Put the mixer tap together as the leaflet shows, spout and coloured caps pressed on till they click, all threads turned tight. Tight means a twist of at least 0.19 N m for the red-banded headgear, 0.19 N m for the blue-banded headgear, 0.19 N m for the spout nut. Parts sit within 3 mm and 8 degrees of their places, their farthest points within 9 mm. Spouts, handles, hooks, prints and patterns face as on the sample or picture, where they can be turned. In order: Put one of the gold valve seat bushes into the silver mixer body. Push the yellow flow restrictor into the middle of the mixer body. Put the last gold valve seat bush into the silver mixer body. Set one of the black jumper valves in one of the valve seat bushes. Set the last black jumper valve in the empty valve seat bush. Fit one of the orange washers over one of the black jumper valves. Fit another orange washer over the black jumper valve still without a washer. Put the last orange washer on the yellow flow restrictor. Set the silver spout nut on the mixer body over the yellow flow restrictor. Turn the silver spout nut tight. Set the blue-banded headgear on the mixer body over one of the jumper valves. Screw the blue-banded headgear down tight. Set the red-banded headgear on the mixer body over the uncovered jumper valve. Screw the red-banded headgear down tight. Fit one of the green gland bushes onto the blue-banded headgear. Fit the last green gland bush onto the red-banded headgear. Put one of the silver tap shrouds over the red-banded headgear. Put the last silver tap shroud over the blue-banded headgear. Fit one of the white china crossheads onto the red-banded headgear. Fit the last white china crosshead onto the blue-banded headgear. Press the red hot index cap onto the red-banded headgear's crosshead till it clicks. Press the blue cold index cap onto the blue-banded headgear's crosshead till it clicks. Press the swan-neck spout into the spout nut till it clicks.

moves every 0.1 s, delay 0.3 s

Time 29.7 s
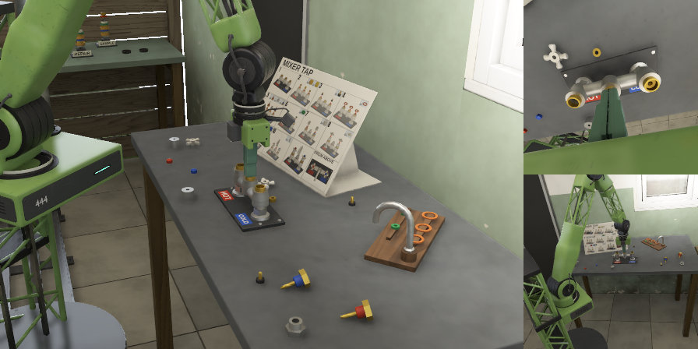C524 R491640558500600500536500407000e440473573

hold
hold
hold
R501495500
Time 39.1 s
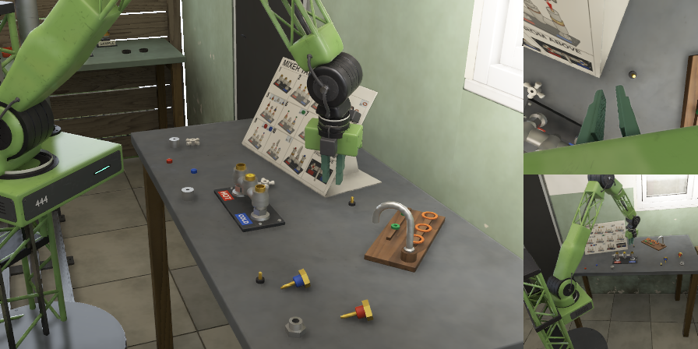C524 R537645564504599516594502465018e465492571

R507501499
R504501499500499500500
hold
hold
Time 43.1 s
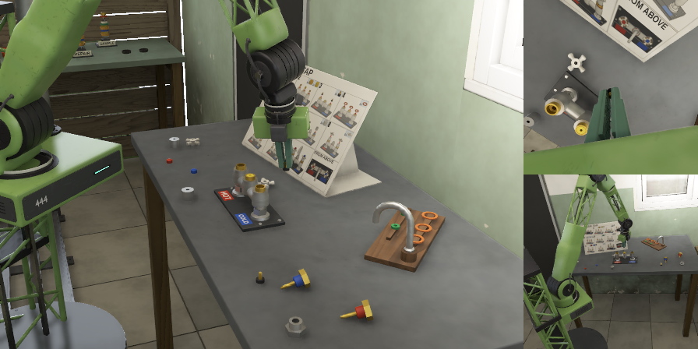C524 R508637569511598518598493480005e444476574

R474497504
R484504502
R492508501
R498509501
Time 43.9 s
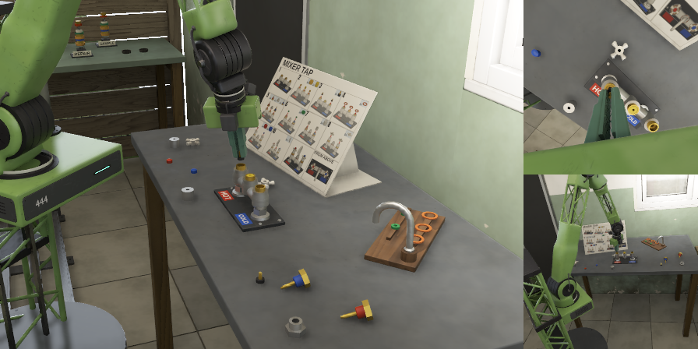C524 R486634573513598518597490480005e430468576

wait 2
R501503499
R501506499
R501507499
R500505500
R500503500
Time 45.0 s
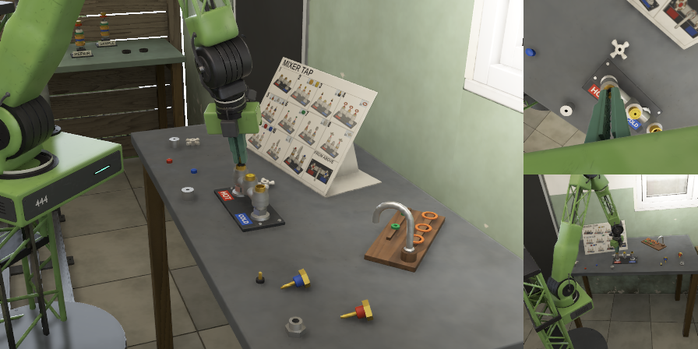C524 R486637573513598518597490480005e433469575

R500503500501500506500
R500502500501500507500
R500502499501500506500
hold
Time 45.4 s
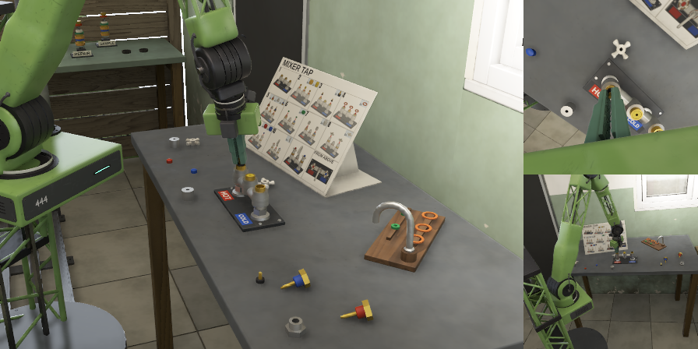C524 R486638573512598518598492480005e434470575

hold
hold
R500500500500500500510
R500500500500500500506
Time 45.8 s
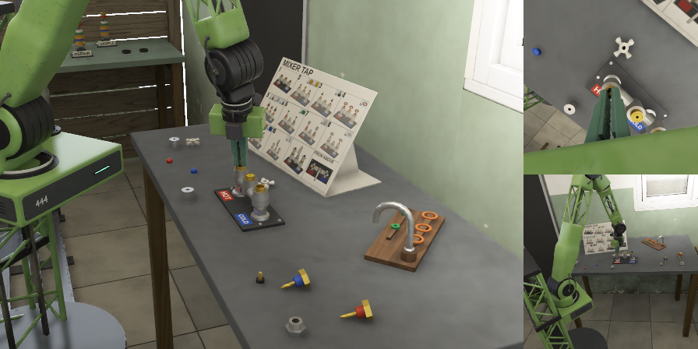C524 R486639573504598519598500480005e437471575

hold
hold
hold
hold
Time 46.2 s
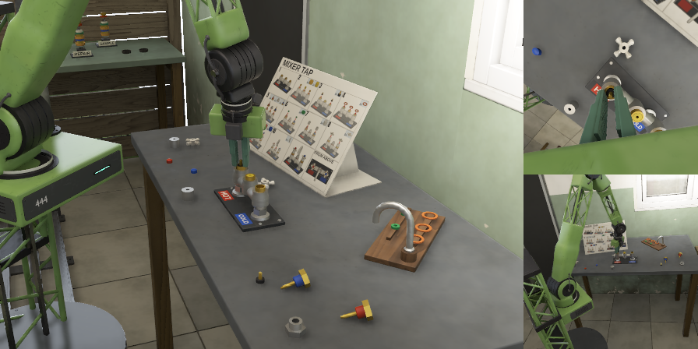C524 R486639573504598519598500480016e437471574

hold
hold
R500494500
R500488499500500500506
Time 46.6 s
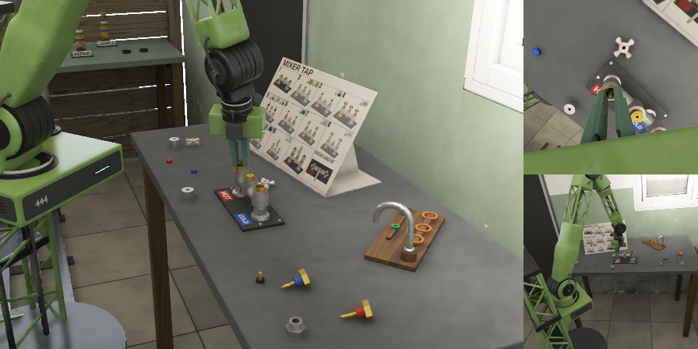C524 R486639573504598519598500480012e437471575

R500483496500501500500
R501483491500503500500
R503489479499508501500
R504499466498512502500
R507506454497515502500
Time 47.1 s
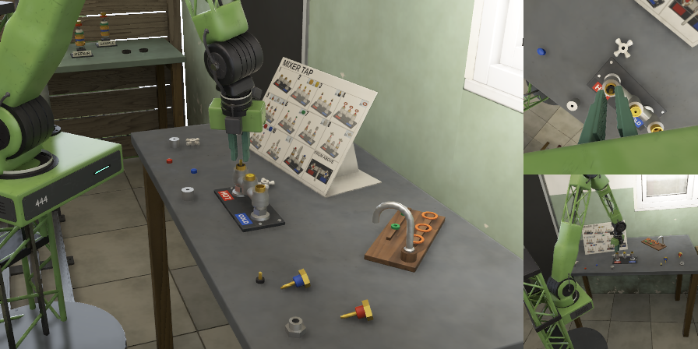C524 R486634572504598519598500479018e433469575

R507507448497516502500
R507507445497517503500
R507508445497518503500
R506508446497518502500
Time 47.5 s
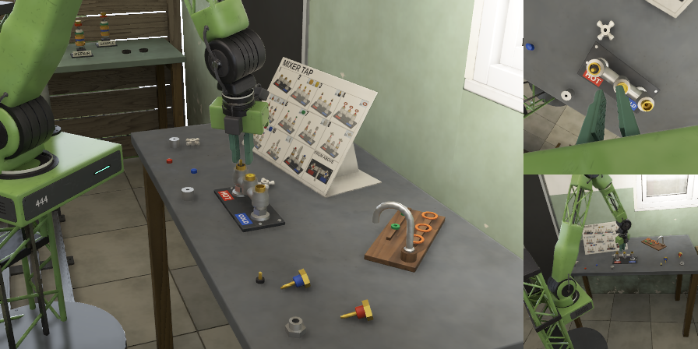C524 R488632559505599516593501464018e431469569

R506508445496518502500
R507508445496518503500
R507507445497518503500
R507507445497518502500
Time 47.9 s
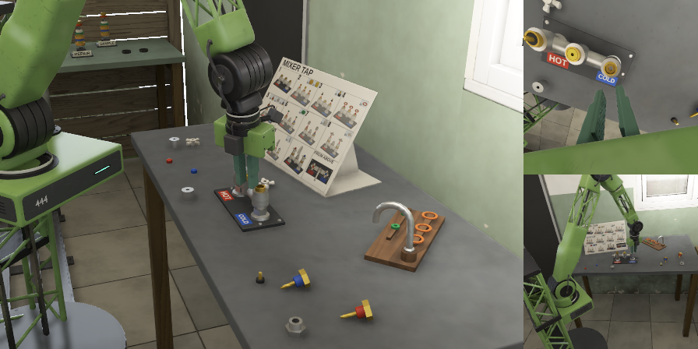C524 R491636536505599511581503441018e434474557

R506507446496518502500
R506508448496518502500
R506508450497517502500
R505509458497514502500
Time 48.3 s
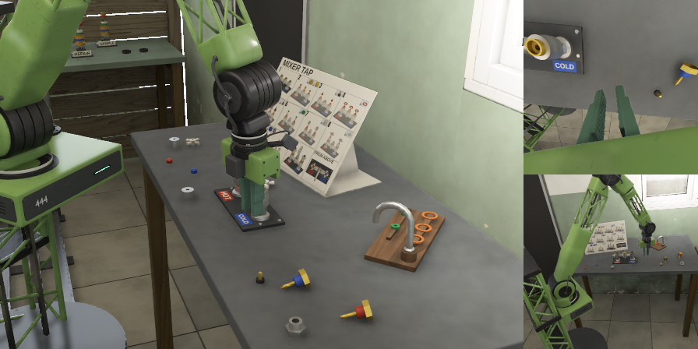C524 R493639512503600506562503422018e437480544

R504511468497510502500
R502512481498506501500
R501512491
R501508498500501500500
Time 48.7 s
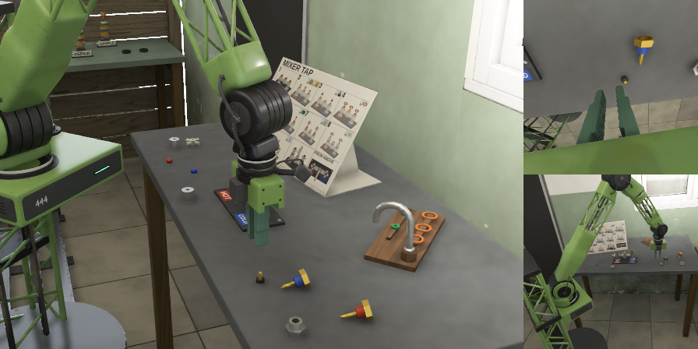C524 R496642491501600501541501409018e440487533

R501505500
R500502500
hold
R500500500
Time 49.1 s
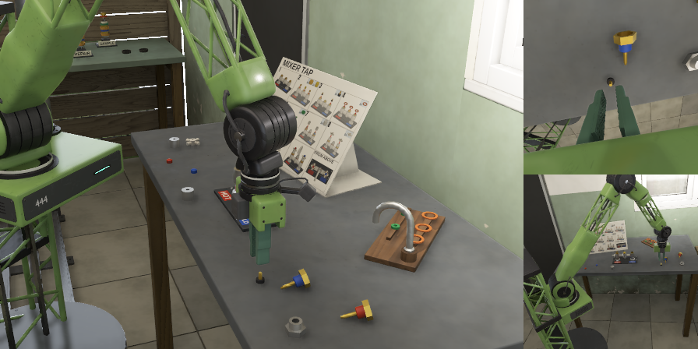C524 R497647486500600500536500407018e443491529

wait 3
R500504500
R500509501
R500514501
R500516500
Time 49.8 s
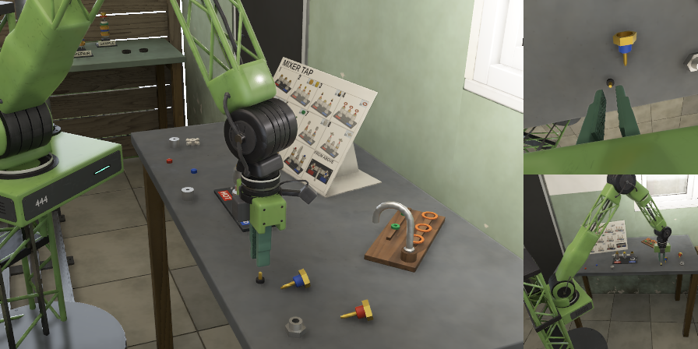C524 R497647486500600500536500407018e443491528

R501515500
R500511500
R500506500
R500503500
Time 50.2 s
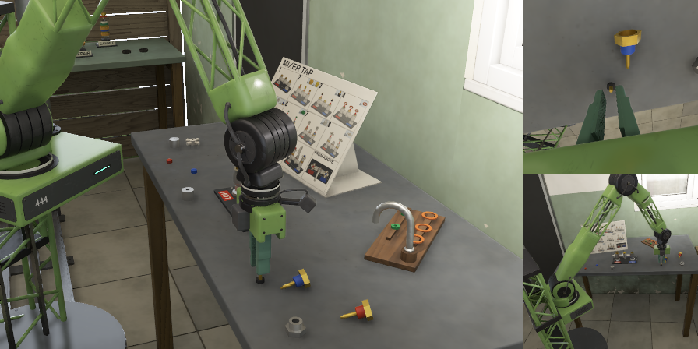C524 R497652486500600500536500407018e446494527

R501502500
hold
R500500500500500500482
hold
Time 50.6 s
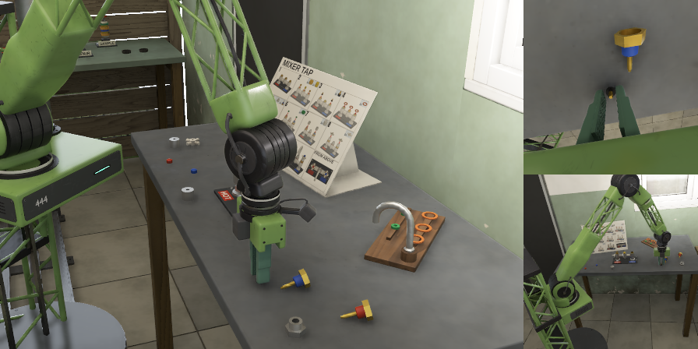C524 R497656486500600500536500407018e447496525

hold
hold
hold
hold
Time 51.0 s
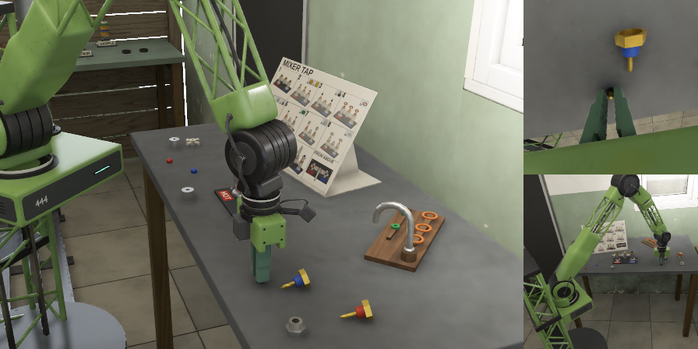C524 R497656486500600500536500407007e447496525

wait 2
R500494500
R500487502
R500482512499500499500
R500480524
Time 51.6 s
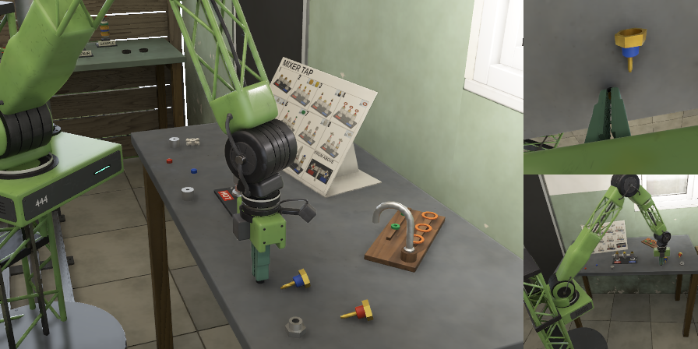C524 R497656486500600500536500407005e447496525

R500480537498500500500
R499480546498500500500
R500481552498500499500
R499481553498500499500
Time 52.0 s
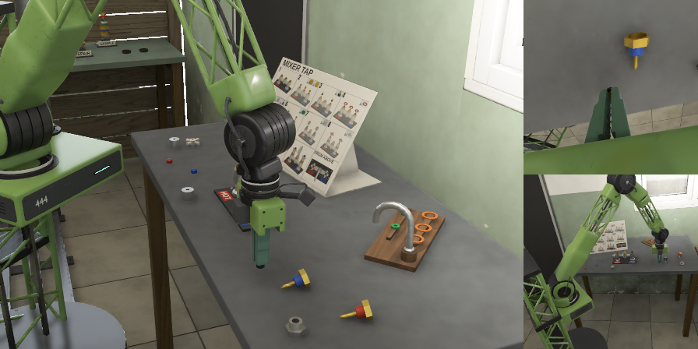C524 R497650489501600499536499407005e444490531

R500481553498500499500
R500481553498500499500
R500481551498500499500
R500483548498500500500
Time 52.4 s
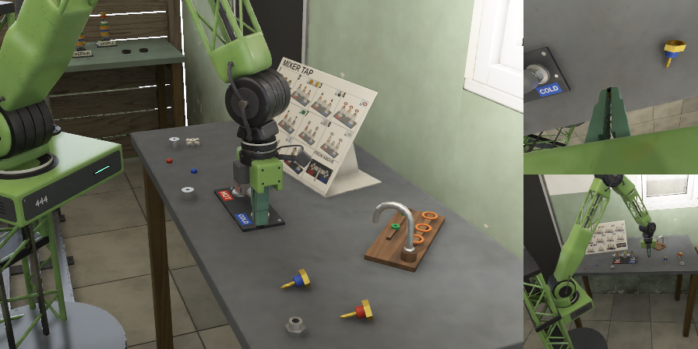C524 R497641512502600495536495407005e441481547

R500487540499500500500
R500493532499500500500
R500501520
R500508511
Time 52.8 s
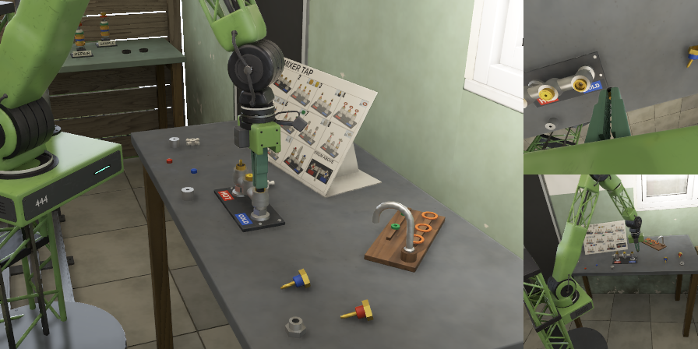C524 R497633534503600491536491407005e436473564

R500510504
R500506501
R500502500
hold
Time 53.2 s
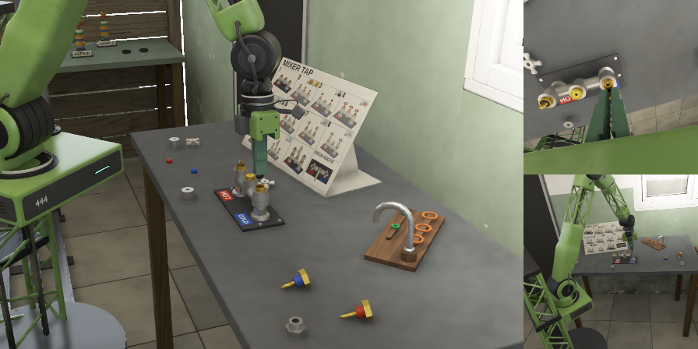C524 R496633544503599490536490407005e436472570

hold
hold
hold
R500503499
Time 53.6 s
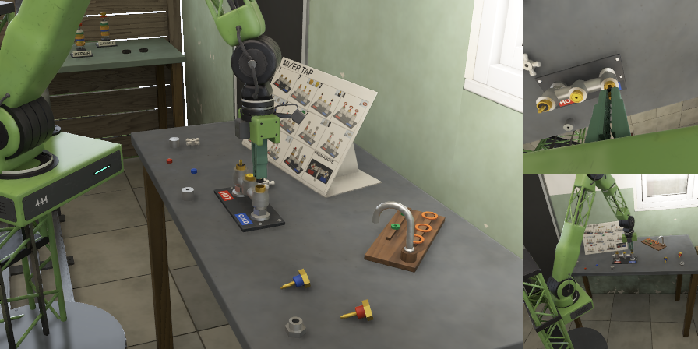C524 R496634544503599490536490407005e438473570

R500506499
R500506499
R500505500
R500504500
R500503501
R499501501
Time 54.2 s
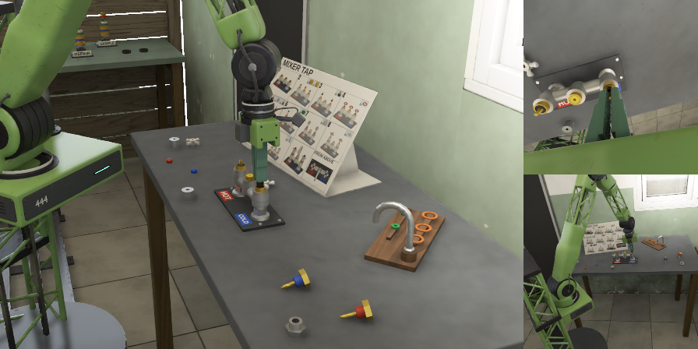C524 R496636544503599490536490407005e439474569

R499501501
R499502500503500501500
R500503500506500502500
R500503500507500502500
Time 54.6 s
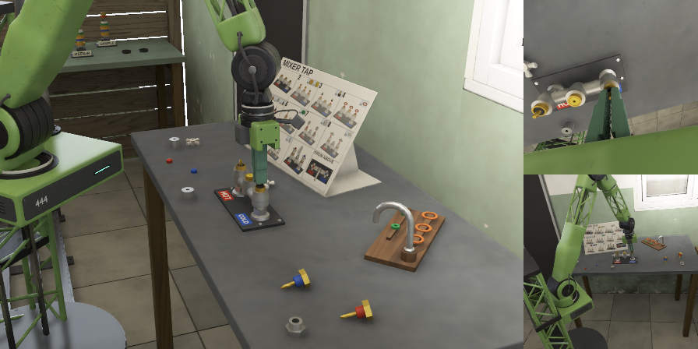C524 R496637544503599490536490407005e440474569

R500501501505500502500
R499500501503500501500
hold
hold
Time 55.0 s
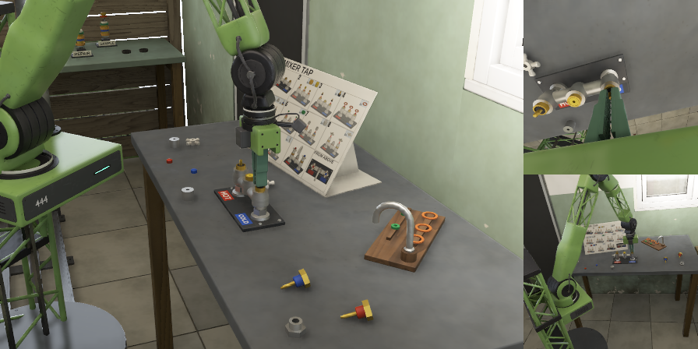C524 R496638544501600497536497407005e441475566

R500500500
R500500500500500500510
R500500500500500500506
hold
hold
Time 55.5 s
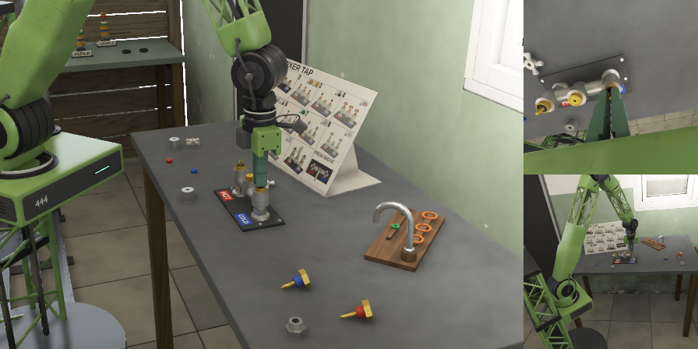C524 R496638544500600500536500407005e441476566

hold
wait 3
R500494500
R500488500500500500530
R502483499500502500500
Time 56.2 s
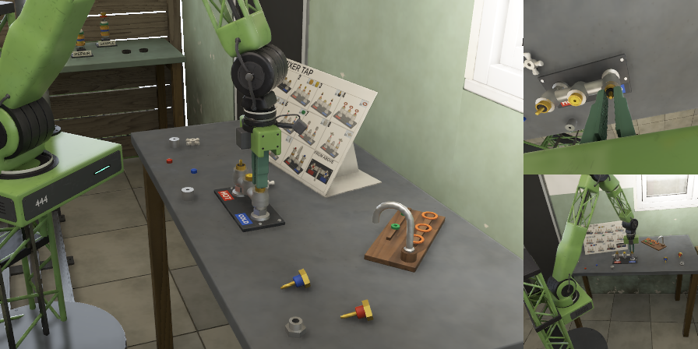C524 R496638544500600500536500407012e441476566

R505484498500504500500
R509491496500508500500
R514499495500513500500
R518503493500516500500
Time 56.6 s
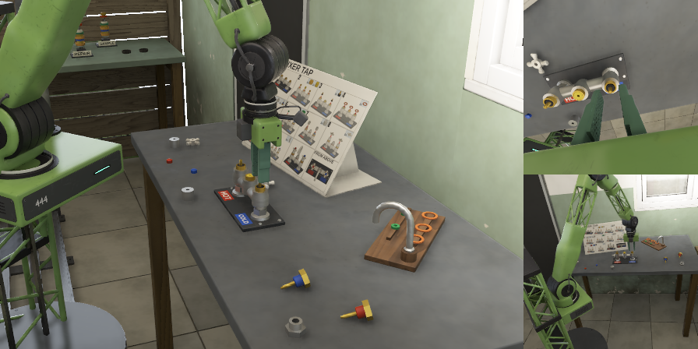C524 R497633544500600500534500406033e438473567

R520504492500518500500
R520504492500519500500
R521505492500519500500
R520504492500519500500
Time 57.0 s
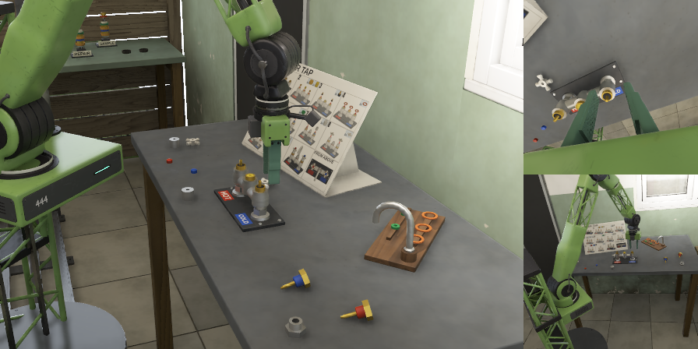C524 R503632542500600500515500401042e440474566

R520504492500519500500
R520504492500519500500
R521505493500519500500
R521505492500519500500
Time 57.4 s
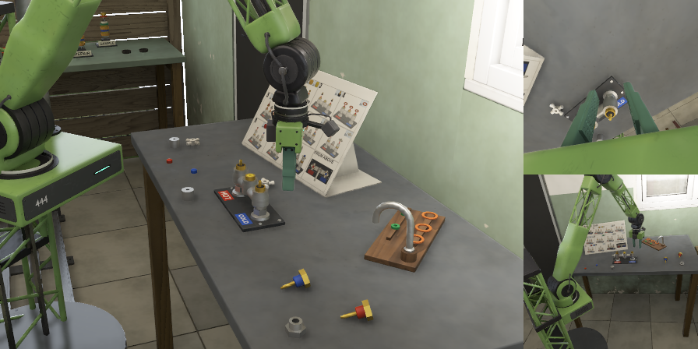C524 R512634538500600500486500401042e446479564

R520503492500519499500
R520504492500519499500
R521504493500519500500
R521504492499519500500
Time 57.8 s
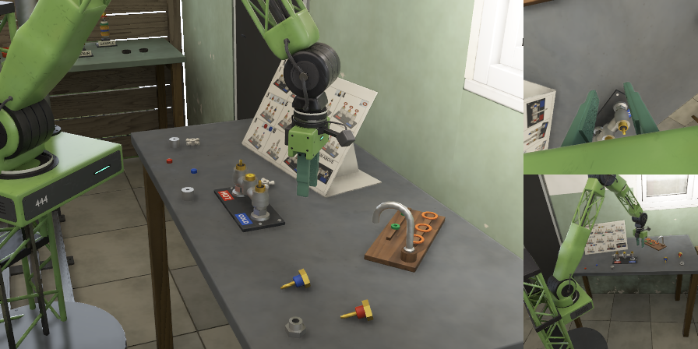C524 R521636535499600500459500409042e451483562

R520505492499519500500
R520504492500519500500
R521504492500519500500
R520505492500519499500
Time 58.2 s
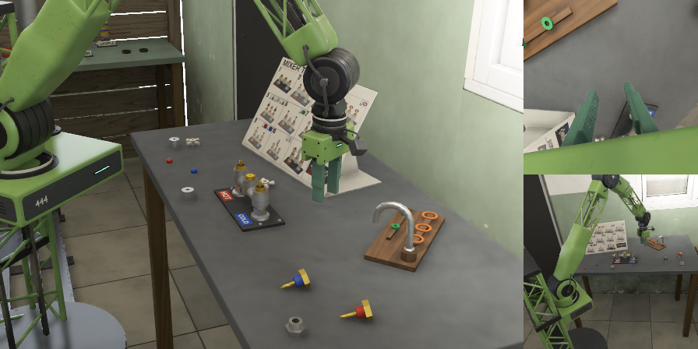C524 R529638532499600500435499424042e457488560

R521504493500519499500
R521504492500519500500
R521505492500519500500
R520504492500519500500
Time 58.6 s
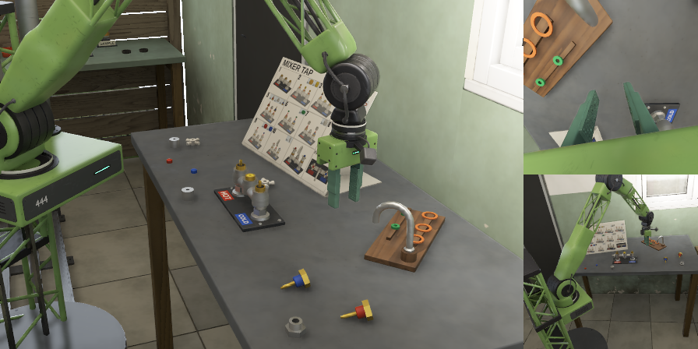C524 R538639528500600500416500446042e462493557

R520504493500519500500
R521505492500519499500
R520504492500519499500
R520504492500519500500
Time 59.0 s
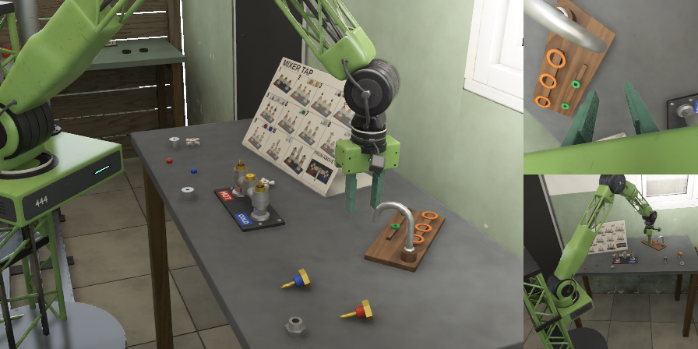C524 R547641525499600500404499472042e468499555

R521504493499519500500
R521504492499519500500
R520504492500519500500
R520504492500518499500
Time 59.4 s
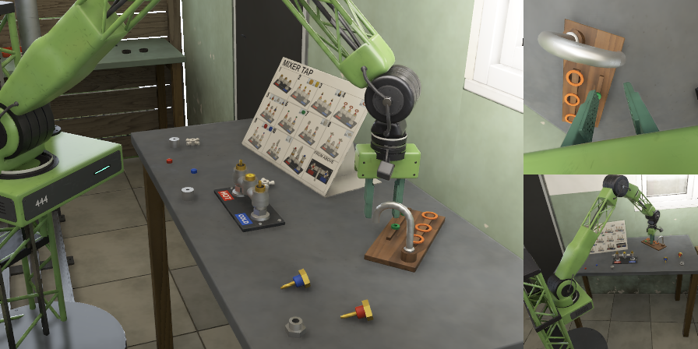C524 R556643522499600501400499500042e473504553

R519504493500517499500
R517504494500515500500
R514503494500513500500
R509502496500509500500
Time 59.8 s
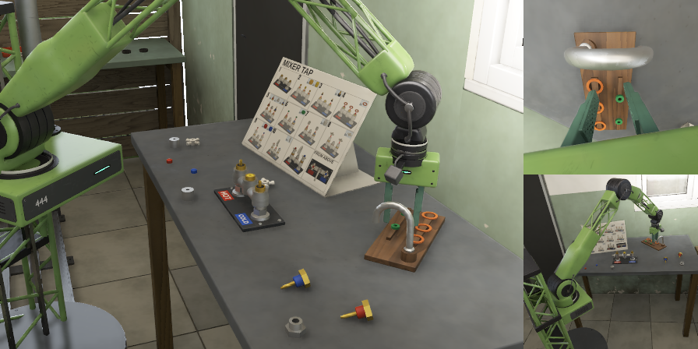C524 R564645518500600500404500527042e478511551

R506501498500506500500
R504500499500504499500
hold
R500500499
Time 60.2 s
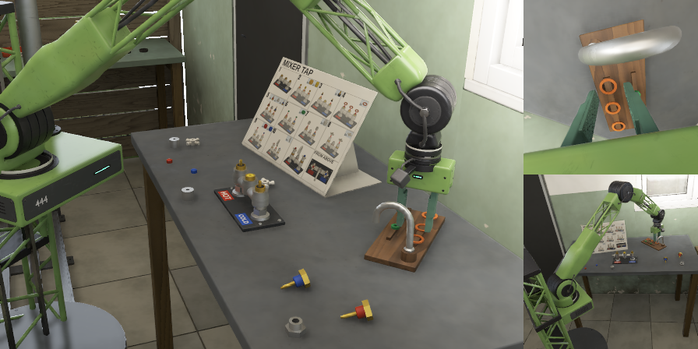C524 R570646516499600501410499543042e482516550

hold
hold
hold
hold
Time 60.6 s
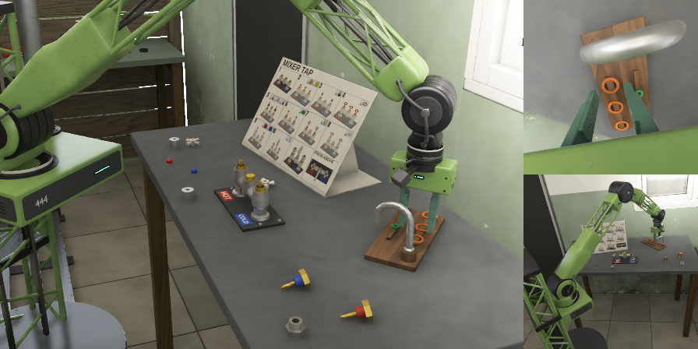C524 R570646516500600501411500546042e482516550

R501506500
R501512501
R501516501
R500514500
R500510500
R500506500
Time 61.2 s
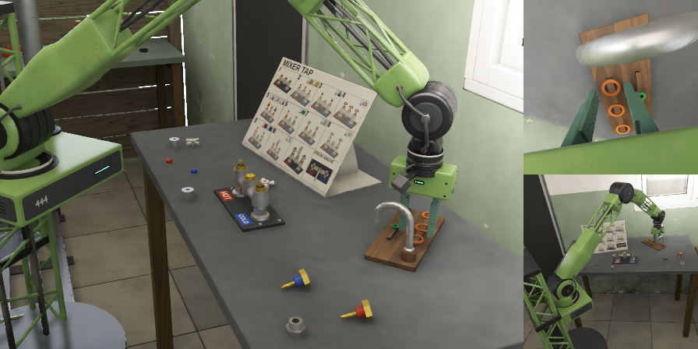C524 R571649516500600501411500545042e483517549

hold
R500501500
R500500500500500500485
hold
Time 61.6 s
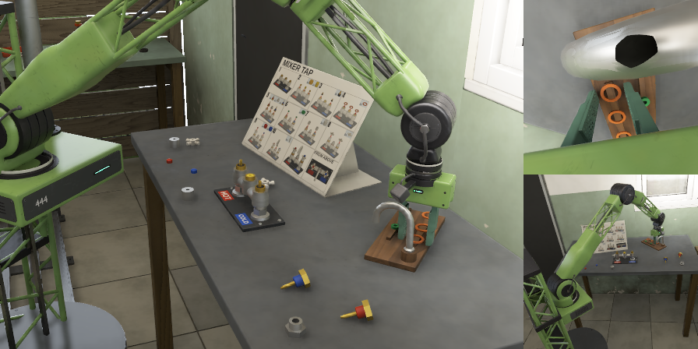C524 R571653516500600501411500545042e485520549

hold
hold
hold
hold
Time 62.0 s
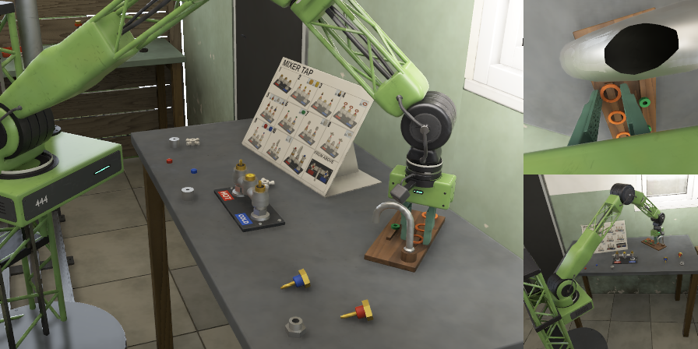C524 R571653516500600501411500545031e485520549

R500494500
R499488500
R495478502500498501500
R490473504500495501500
R480477508500491501500
R471485511500487501500
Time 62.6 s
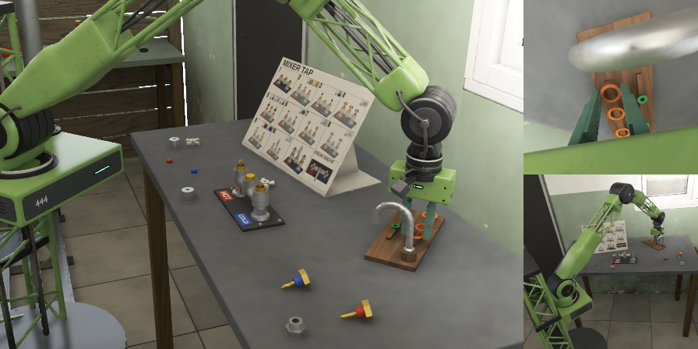C524 R570650516500600501411500545031e484519549

R465492513500484502500
R462494514500483502500
R461496515500482502500
R461496515500482502500
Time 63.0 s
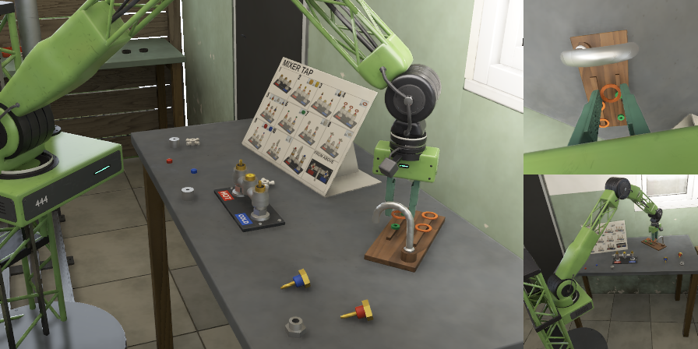C524 R563642519499600500406499534031e477509552

R461495515500482502500
R461495515500482502500
R461495515500482502500
R461496515500482502500
